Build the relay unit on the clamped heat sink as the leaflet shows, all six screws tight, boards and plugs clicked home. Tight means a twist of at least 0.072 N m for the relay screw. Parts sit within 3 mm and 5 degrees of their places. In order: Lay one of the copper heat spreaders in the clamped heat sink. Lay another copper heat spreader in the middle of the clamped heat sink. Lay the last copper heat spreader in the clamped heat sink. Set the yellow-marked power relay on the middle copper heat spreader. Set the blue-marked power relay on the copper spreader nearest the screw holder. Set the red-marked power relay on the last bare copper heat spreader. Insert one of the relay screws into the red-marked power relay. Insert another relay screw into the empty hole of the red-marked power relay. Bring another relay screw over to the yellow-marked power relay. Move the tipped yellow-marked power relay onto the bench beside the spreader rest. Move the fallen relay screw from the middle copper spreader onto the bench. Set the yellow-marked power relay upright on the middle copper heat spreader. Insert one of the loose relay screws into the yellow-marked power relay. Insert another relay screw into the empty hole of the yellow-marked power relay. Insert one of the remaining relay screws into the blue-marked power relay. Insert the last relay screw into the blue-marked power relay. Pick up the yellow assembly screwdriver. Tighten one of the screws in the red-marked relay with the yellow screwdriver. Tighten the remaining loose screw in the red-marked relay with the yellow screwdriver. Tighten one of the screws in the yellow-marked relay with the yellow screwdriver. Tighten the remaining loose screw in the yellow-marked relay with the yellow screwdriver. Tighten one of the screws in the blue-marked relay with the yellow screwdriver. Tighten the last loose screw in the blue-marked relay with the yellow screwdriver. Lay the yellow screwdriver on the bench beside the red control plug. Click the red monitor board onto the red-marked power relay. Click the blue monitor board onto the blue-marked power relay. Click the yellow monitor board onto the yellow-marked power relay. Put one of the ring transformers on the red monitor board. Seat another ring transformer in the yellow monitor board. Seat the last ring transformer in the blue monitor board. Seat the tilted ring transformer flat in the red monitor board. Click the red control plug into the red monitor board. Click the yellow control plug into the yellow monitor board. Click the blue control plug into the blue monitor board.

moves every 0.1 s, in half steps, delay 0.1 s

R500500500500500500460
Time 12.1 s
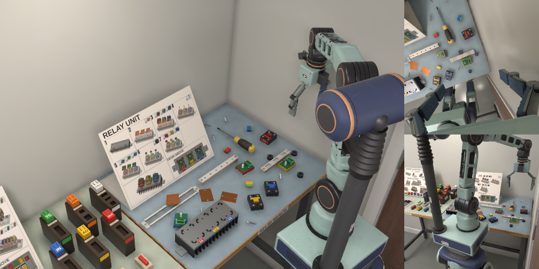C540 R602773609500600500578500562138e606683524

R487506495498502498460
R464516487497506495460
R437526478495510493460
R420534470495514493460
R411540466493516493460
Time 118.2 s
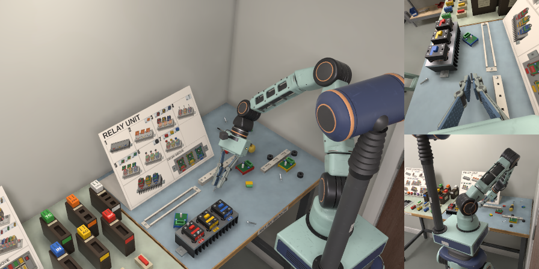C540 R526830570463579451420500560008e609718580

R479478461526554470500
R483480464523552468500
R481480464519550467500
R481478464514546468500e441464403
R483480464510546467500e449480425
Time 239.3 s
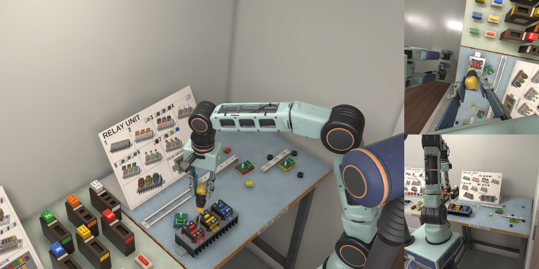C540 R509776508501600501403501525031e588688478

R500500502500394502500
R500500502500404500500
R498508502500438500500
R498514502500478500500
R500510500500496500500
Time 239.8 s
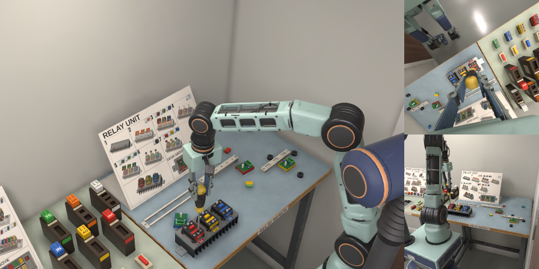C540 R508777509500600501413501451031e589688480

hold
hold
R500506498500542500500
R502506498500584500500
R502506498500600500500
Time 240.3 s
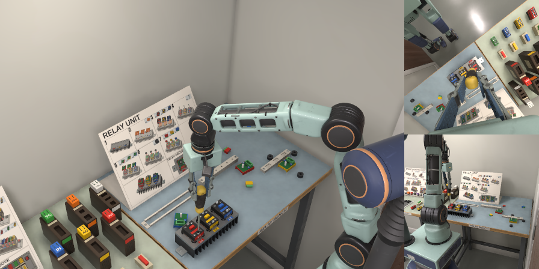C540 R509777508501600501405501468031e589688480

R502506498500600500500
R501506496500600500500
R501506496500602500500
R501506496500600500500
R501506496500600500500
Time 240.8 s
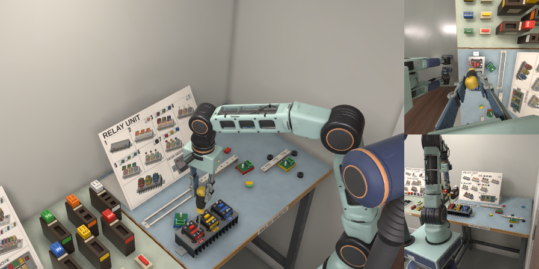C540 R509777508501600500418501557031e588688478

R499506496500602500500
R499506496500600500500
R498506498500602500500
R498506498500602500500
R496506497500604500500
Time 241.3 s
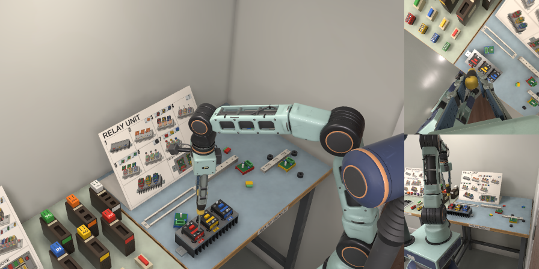C540 R509777507501600499495501600031e587687476

R496506497500604500500
R496506499500604500500
R498506500500596500500
R498506500500564500500
R500506500500530500500
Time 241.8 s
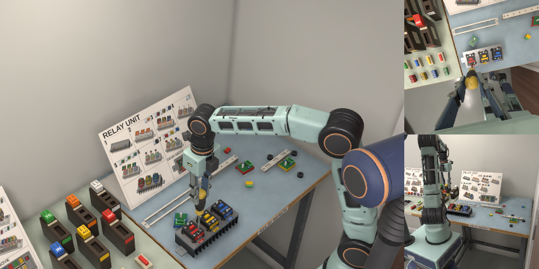C540 R508777506500600499572500570031e586688474

hold
hold
R500506500498500500500
R502502500498494500500
R502490500500494500500
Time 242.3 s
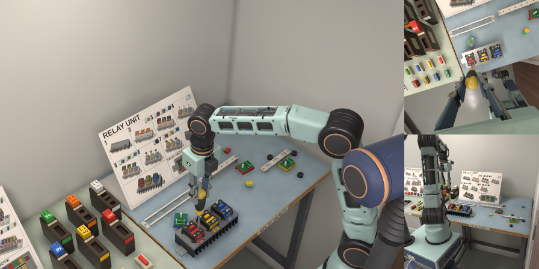C540 R508777506500600499574500567031e586688474

R500476502500496500500
R490478510500488500500
R480492521500478500500
R477502526500472500500
R476500528500470500500
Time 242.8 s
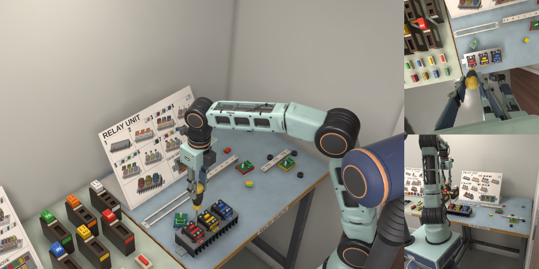C540 R505774509501600499565500576031e585688475

R477500526500470500500
R479500522500468500500
R489500514500446502500
R501500506500418502500
R504500503500404500500
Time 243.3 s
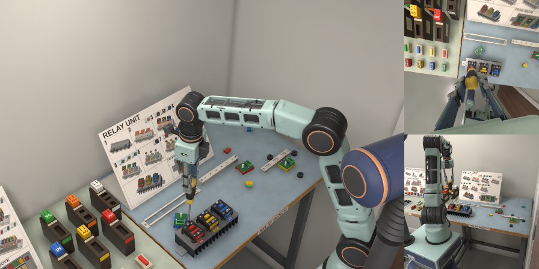C540 R501774515501600499528501596031e579692480

R502500502500402500500
R501500504500402500500
R502500502500402500500e503500505
R502500502500402500500
R499500504500402500500
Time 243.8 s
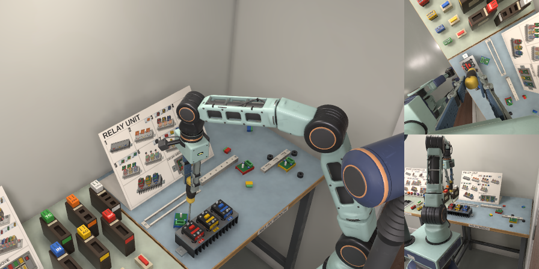C540 R501774515501600500440501580031e580692483

R499500506500402500500
R499500504500402500500
R498500502500402500500
R498502502500402500500
R497502504500400502500
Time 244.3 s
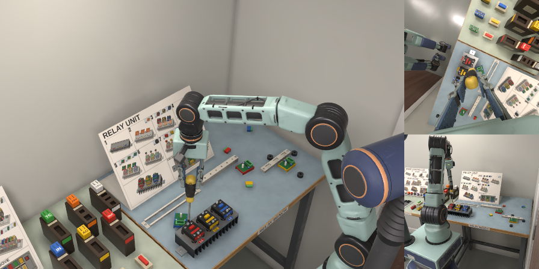C540 R501774516501600501400501502031e581692486

R498500502500408502500
R498498502500442500500
R498500500500478500500
R500500500
hold
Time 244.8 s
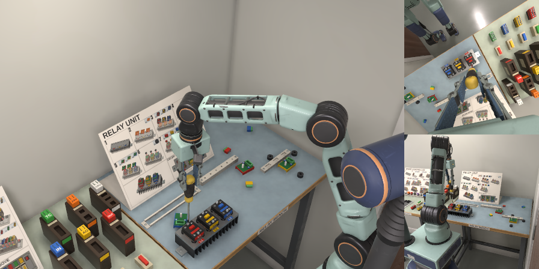C540 R500775517500600501413501450031e582693489

hold
hold
R500504500
R500508500
R500512500
R500514500500506500500
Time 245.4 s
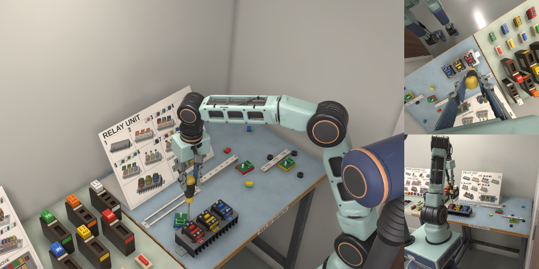C540 R500775517500600501413501450031e583693489

R502510500500542498500
R502508498500582498500
R502506498500602498500
R505506497500604498500
R503506496500606498500
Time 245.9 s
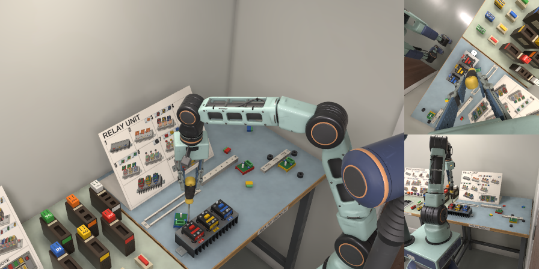C540 R501776517501600501400501499031e581692487

R503506496500606498500
R501506496500606498500
R501506496500606498500
R501506496500606498500
R501506496500604498500
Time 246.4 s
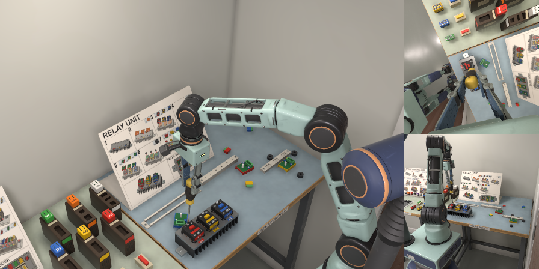C540 R501776516501600500443500582031e580692483

R498506498498606498500
R498506498498608498500
R496506497500606498500
R498506498500606498500
R498506500500606500500
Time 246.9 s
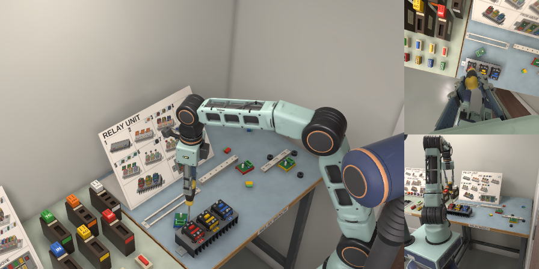C540 R500777515500600499537501593031e579692480

R498506500498604500500
R496506499500604498500
R496506499500606498500
R496506501500608498500
R497506504498606500500
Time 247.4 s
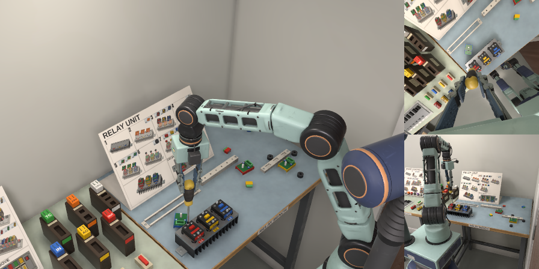C540 R499777515499600499598501521031e577692477

R497506504498606500500
R498506502500604500500
R498506502500604500500e488502479
R500504502500600500500
R500496502500564500500
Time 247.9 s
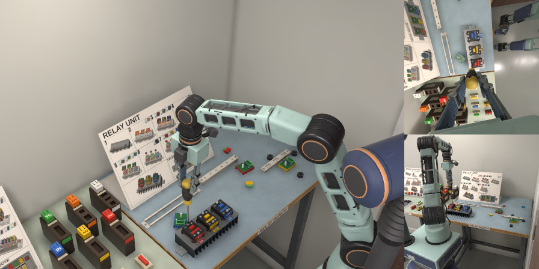C540 R499777516498600500572501431031e575692473

R500488500500516500500
R500486498500460500500
R501494496500418500500
R501500496500400500500
R501500496500396500500
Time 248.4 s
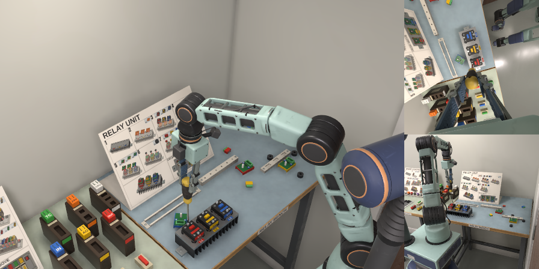C540 R499775516498600500575501433031e575692473

R501500496500396500500
R503500496498394500500
R504500499498396500500
R504500499500394500500
R502500498500396500500
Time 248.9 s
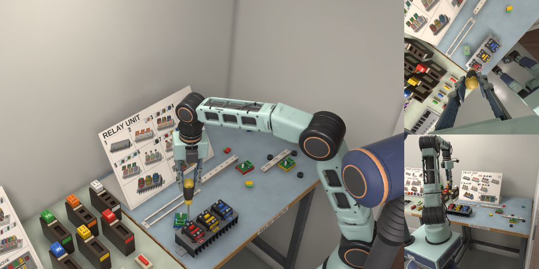C540 R499775515499600498597501525031e577692477

R504500499500394500500
R504500501500398500500
R504500503500396500500
R504500503500394500500
R504500503500396500500
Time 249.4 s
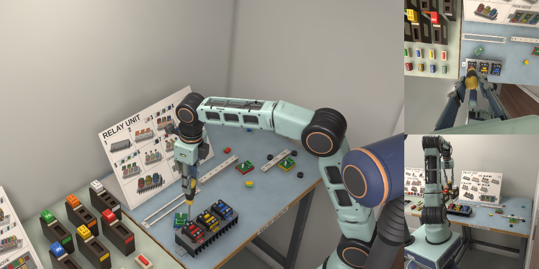C540 R500775515501600499533501594031e578692480

R502500502500398500500
R502500502500396500500
R501500504500396500500
R501500504500396500500
R499500504500394500500
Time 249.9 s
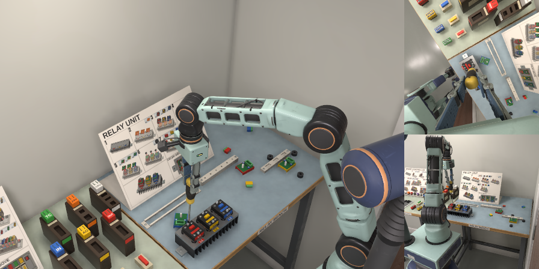C540 R501775516502600500441501580031e580692483

R497500504500394500500
R497500504500398500500
R497500504500396500500
R498500502498396500500
R498502502498404500500
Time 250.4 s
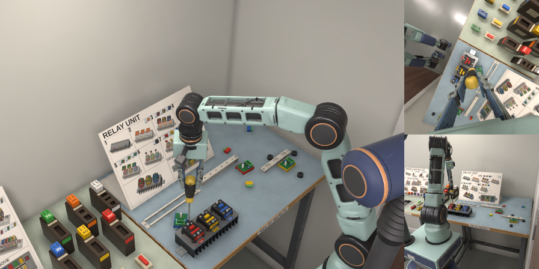C540 R500775517501600502400501494031e581692487

R498508502500438502500
R500514500
hold
R500506500
hold
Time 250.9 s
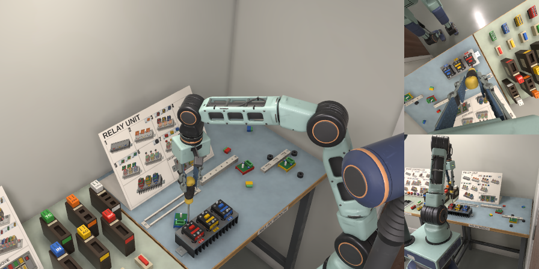C540 R500777517500600502413501450031e582693489

hold
R500506498500544498500
R502506498500588498500
R502506498500604500500
R503506496500606500500
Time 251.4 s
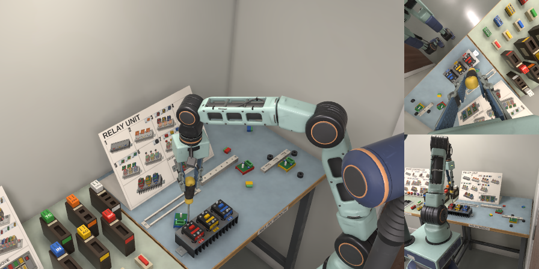C540 R500777517501600502402501479031e581693488

R503506496500608500500
R501506496500606500500
R501506496500610500500
R499506496500608500500
R499506496500606500500
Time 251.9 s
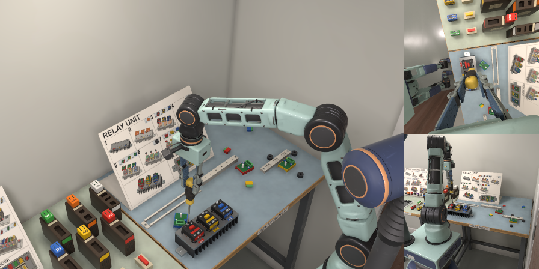C540 R501777516501600500428500570031e580692484

R498506498500606500500
R496506497500606500500
R496506497500608500500e489502482
R496506497500606500500
R496506497500608500500
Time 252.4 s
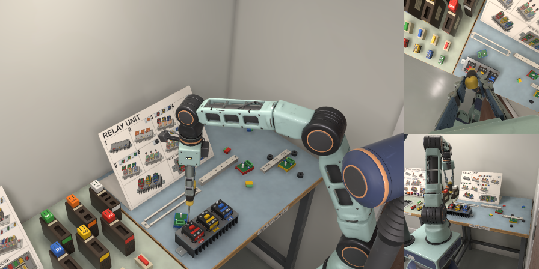C540 R500777515501600499517501599031e578692480

R496506499500606500500
R496506499500608500500
R496506501500610500500
R496506501500608500500
R496506501500608500500
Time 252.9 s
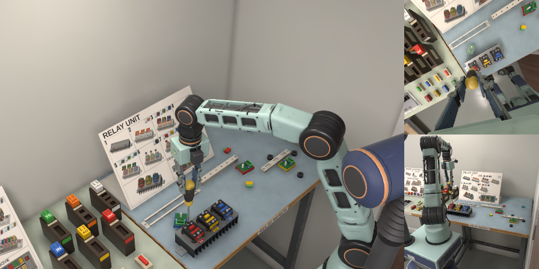C540 R499777515500600499591501540031e577692477

R498506502500606500500
R498506502500606500500
R497506504500606500500
R499506504500608500500
R499504504500600500500
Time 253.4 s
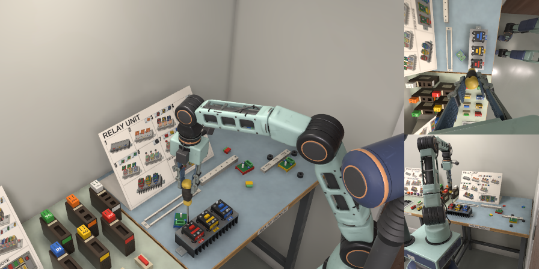C540 R499777515499600500584501446031e575693474

R500496502500566500500
R500488500500518500500
R500486498500462500500
R501492496500418500500
R501500496500398500500
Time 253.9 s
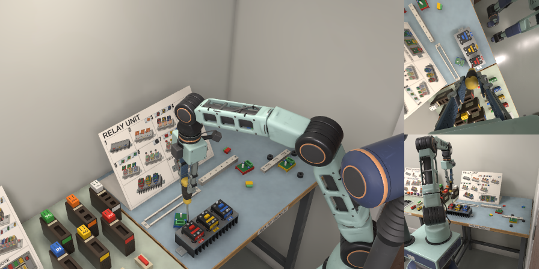C540 R499775516499600500561501421031e575693473

R501502496500398500500
R503500496500394500500
R503500496498396500500
R504500499498396500500
R504500499500394500500
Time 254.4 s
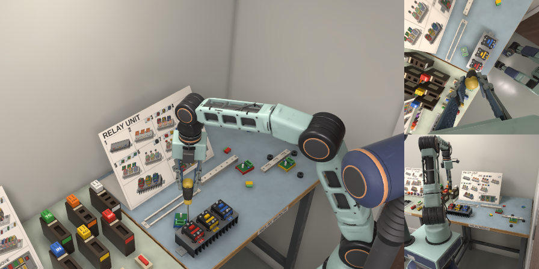C540 R499775515499600499600501505031e576692476

R504500499500394500500
R504500499500394500500
R502500500500398500500
R504498503500398500500
R504500503498396500500
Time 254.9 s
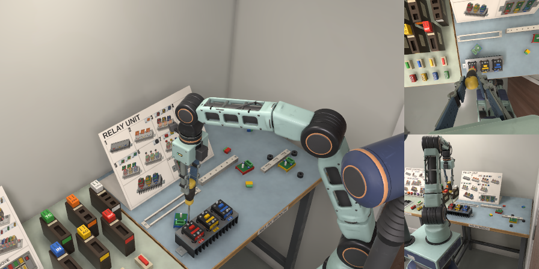C540 R500775515501600499551501586031e578692479

R504500503500394500500
R502500502500396500500
R502500502500398500500e501500504
R501500504500396500500
R500500502500394500500
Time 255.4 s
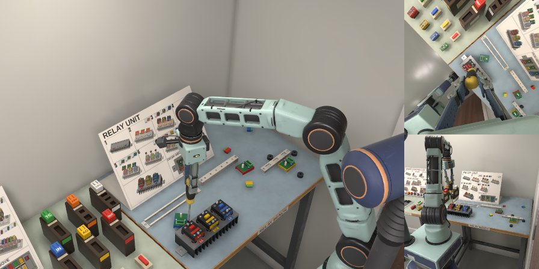C540 R501775516502600500457501590031e579692482

R499500504500396500500
R497500504500396500500
R497500504500398500500
R497500504500394500500
R497500504498394500500
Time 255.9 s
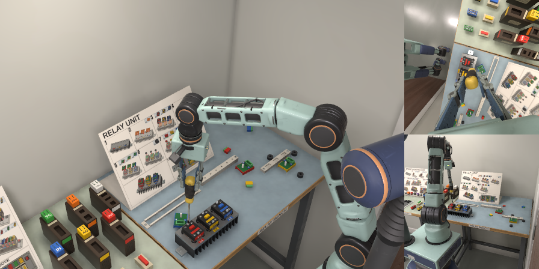C540 R500775516501600502401501516031e581692485

R498502502498402500500
R498508500500438502500
R500514500
hold
R500506500
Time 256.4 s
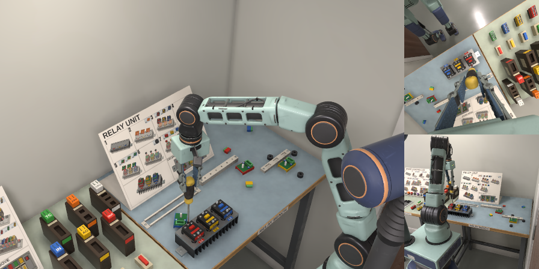C540 R500777517500600502413501450031e582693488

hold
hold
R500506498500544500500
R502506498500588500500
R502506498500604500500
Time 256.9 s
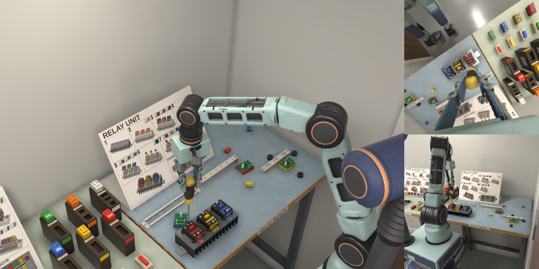C540 R500777517500600502408501461031e582693488

R500506498498606500500
R501506496500608500500
R501506494500606500500
R501506494500608500500
R499506496498608500500
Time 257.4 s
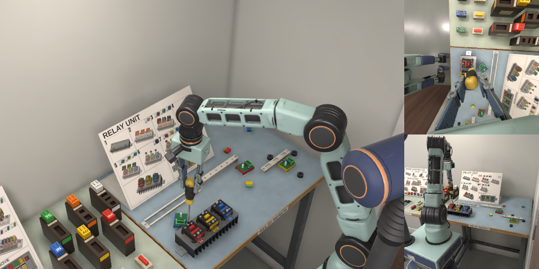C540 R501777516501600501416500554031e580692484

R499506496498608500500
R499506496500608500500
R497506495500608500500
R496506497500606500500
R496506497500606500500
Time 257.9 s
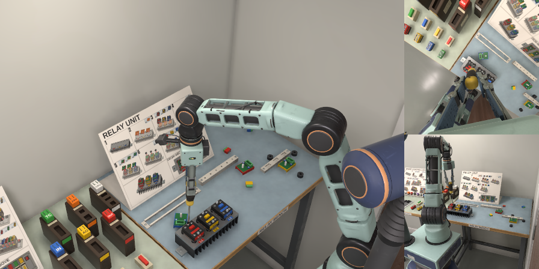C540 R501777515501600500499500600031e578692481

R496506497500608500500
R496506499500608500500
R496506499500608502500
R496506501500608502500
R496506501500608500500
